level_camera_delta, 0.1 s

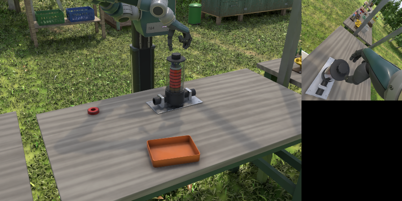R 123 439 1343, 1 100 0, 92 -1 40, 56, tips 15 11 124, 23 82 126, 6 82 126, -10 41 66, -21 39 59. Base. Camera 738, 0 47 88, 100 1 0

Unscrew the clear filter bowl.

R500502500499500500501t500500500i500500500m500500500r500500500l500500500 B500500500
